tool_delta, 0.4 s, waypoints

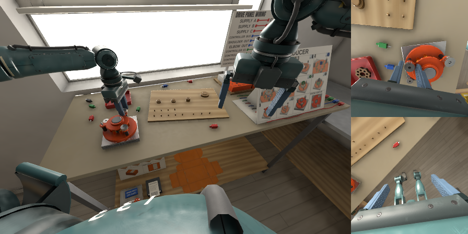R 181 206 260, 0 100 0, 97 0 -26, 110. L -219 343 412, 0 100 0, -7 0 -100, 32. Base. Camera 425, 0 68 73, 100 0 0

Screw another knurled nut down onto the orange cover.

R500500500 L501500501500500443488 B500500500
